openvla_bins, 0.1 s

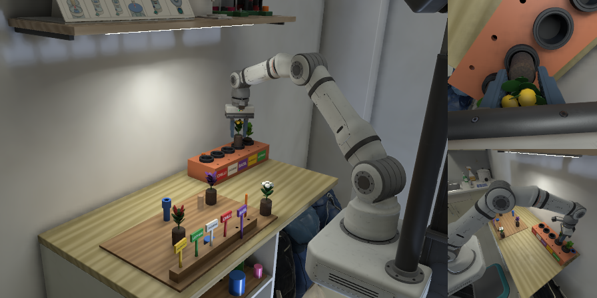R 59 -60 1715, -4 94 35, -99 1 -13, 39. Base. Camera 665, 3 -94 -35

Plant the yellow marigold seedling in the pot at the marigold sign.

128 134 130 128 128 128 90 128 128 128
